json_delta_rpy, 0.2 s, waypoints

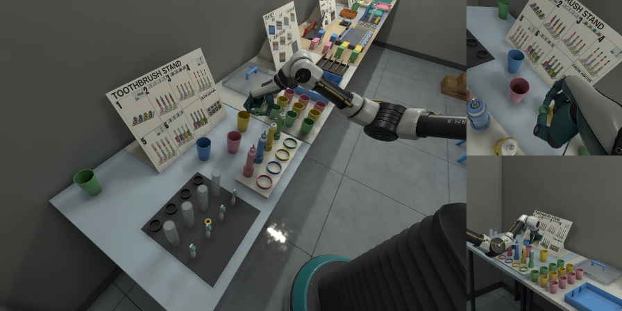R 570 -510 138, 3 17 -98, 99 -16 0, 7, tips 19 31 106, 19 61 107, 7 45 64, -10 42 57, -22 41 52. Base. Camera 659 130 643, -2 -65 -76, -100 -6 8

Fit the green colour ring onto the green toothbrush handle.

{"arm": {"position": {"x": -4.2, "y": -1.4, "z": 2.5}, "rotation": {"roll": 0.0, "pitch": 0.0, "yaw": 0.7}, "grip": 0.04, "thumb": {"thumb_x": -0.3, "thumb_y": 1.0, "thumb_z": -0.8}, "index": {"index_x": 0.7, "index_y": -4.4, "index_z": -2.2}, "middle": {"middle_x": 0.0, "middle_y": 0.1, "middle_z": 0.0}, "ring": {"ring_x": -0.1, "ring_y": 0.2, "ring_z": -0.3}, "little": {"little_x": 0.7, "little_y": -0.8, "little_z": 0.7}}}
